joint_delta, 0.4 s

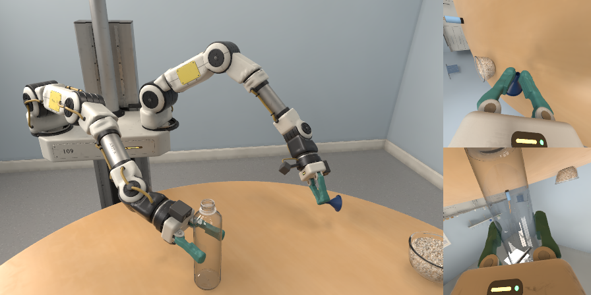R joints -41 77 -21 42 -45 -25 59, 653 274 101, 62 74 -26, -76 64 0, 56. L joints 60 50 8 83 75 29 -26, 490 597 66, 76 14 -64, -65 1 -76, 7. Torso joints 534. Camera 1138 210 549, -89 16 -43, 17 99 2

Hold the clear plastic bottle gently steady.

R500500500499500500500499 L444496456473337502332498
